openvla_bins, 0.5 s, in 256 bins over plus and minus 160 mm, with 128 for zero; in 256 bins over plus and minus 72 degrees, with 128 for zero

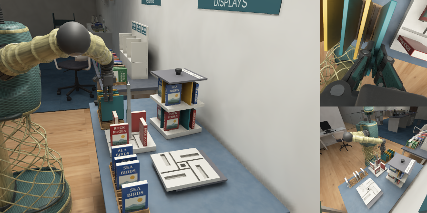R -304 -49 1438, -4 92 39, 34 38 -86, 8. Base. Camera 725, 4 -92 -39

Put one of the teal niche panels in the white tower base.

183 85 109 132 67 100 0 128 128 128
